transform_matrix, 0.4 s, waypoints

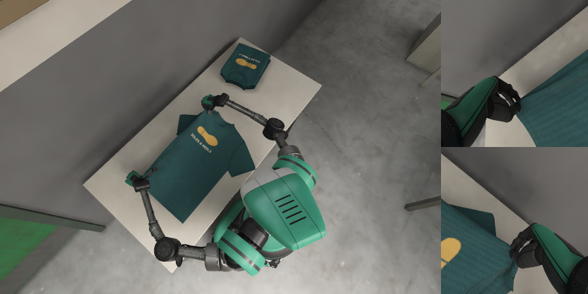R 687 -365 912, 6 0 -100, 100 0 6, 0, tips 15 44 122, 19 58 125, 5 57 125, -12 53 122, -28 55 109. L 688 240 912, 5 1 -100, -100 1 -5, 2, tips 17 -41 123, 23 -58 125, 4 -58 125, -13 -53 122, -28 -55 109. Base. Camera 100 247 2248, 24 -31 -92, -79 -62 0
right matrix: -0.001 0.998 0.058 0.687 1.000 0.001 0.000 -0.365 0.000 0.058 -0.998 0.912; gripper: 0.000; thumb: 0.015 0.044 0.122; index: 0.019 0.058 0.125; middle: 0.005 0.057 0.125; ring: -0.012 0.053 0.122; little: -0.028 0.055 0.109
left matrix: -0.007 -0.999 0.051 0.688 -1.000 0.008 0.006 0.240 -0.007 -0.051 -0.999 0.912; gripper: 0.002; thumb: 0.017 -0.041 0.123; index: 0.023 -0.058 0.125; middle: 0.004 -0.058 0.125; ring: -0.013 -0.053 0.122; little: -0.028 -0.055 0.109
base: 0.000 0.000 0.000

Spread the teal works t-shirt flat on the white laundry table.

right matrix: 0.000 0.993 0.117 0.690 1.000 -0.001 0.003 -0.360 0.003 0.117 -0.993 0.966; thumb: 0.019 0.070 0.109; index: 0.020 0.041 0.119; middle: 0.005 0.049 0.121
left matrix: -0.007 -0.994 0.109 0.690 -1.000 0.008 0.008 0.246 -0.009 -0.109 -0.994 0.966; gripper: 0.000; thumb: 0.019 -0.069 0.108; index: 0.020 -0.041 0.118; middle: 0.004 -0.050 0.121; ring: -0.012 -0.053 0.122
